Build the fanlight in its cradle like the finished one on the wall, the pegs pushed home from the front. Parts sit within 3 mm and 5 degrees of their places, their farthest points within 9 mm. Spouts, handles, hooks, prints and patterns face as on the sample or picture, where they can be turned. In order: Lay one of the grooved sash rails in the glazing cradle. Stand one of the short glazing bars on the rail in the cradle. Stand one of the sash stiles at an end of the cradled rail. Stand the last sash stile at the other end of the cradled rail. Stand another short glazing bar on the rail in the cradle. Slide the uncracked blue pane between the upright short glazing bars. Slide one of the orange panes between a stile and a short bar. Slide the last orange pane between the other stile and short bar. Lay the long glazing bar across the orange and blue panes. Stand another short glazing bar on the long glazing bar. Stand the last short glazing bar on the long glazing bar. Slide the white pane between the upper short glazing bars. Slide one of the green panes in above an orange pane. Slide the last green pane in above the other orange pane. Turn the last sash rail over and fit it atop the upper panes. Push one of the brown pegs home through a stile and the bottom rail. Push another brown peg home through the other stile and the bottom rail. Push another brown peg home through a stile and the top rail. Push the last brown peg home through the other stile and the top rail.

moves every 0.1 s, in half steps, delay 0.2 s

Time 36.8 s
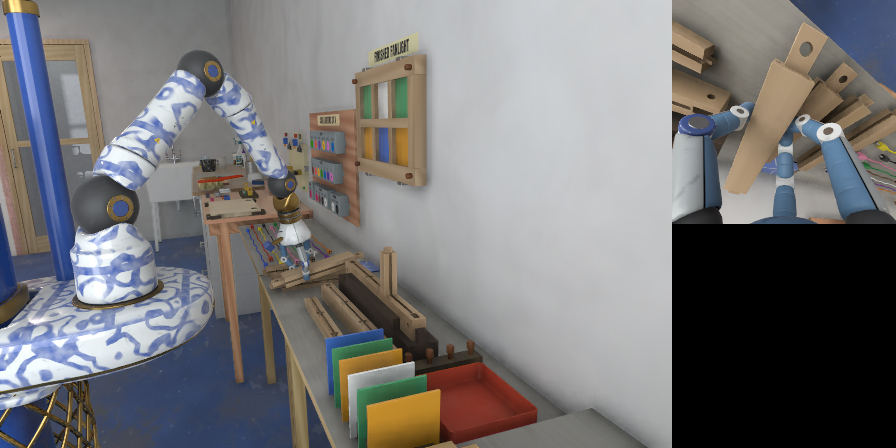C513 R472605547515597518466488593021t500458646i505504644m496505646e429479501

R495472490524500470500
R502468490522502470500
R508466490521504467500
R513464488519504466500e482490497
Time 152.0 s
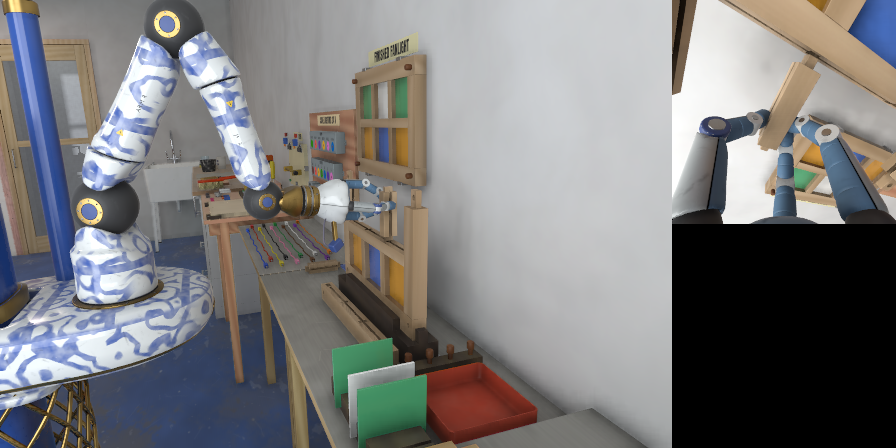C513 R522550481593514534466495594010t500476645i505505646m495506646e434466453

R500508500
hold
hold
hold
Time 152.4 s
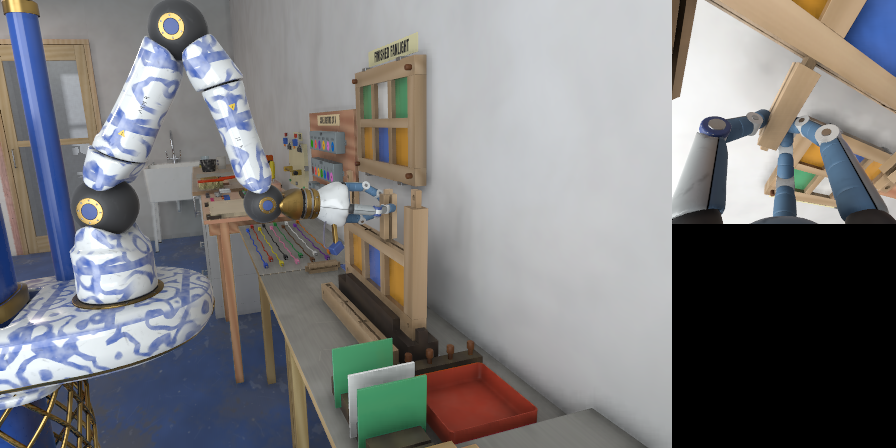C513 R522551481593513534466495594010t500476645i505505646m495506646e436467453

R499510502
R499516502
R500518500
R500516500
R499508502
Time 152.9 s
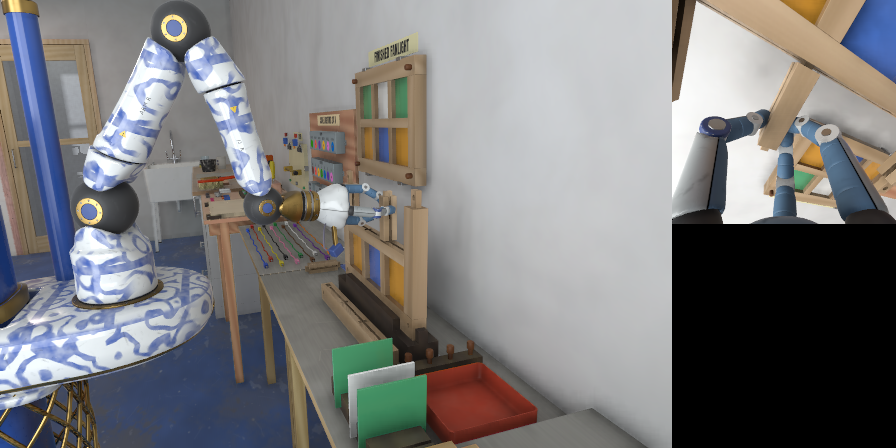C513 R522552481593513534466495594010t500476645i505505646m495506646e437467453

R500502504
R500500504
hold
hold
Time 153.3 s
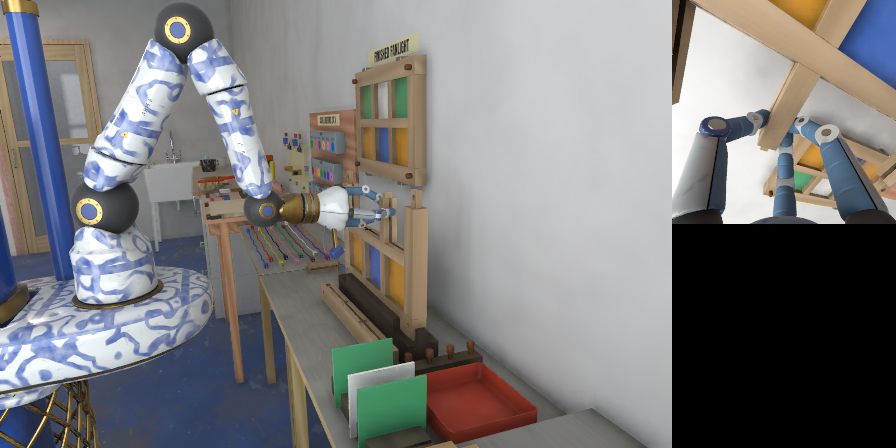C513 R522553481593513534466495594010t500476645i505505646m495506646e438468454

R499502502t500494499i498497495m502496495
Rt500483499i509503500m490503500
Ri510504500
Rt500482498i512506502m488506502
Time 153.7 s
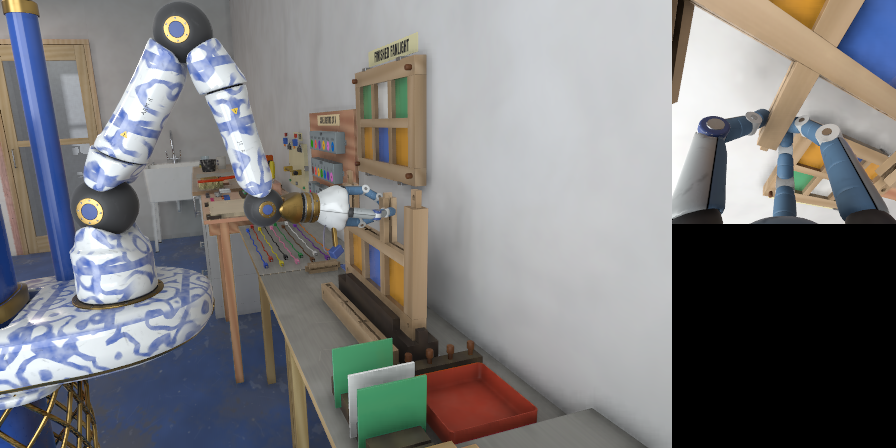C513 R522553482593513534466495594015t500470644i506504644m493505644e437468454

Rt500497501
Rt500505502
Rt500509503i502501501m498501501
hold
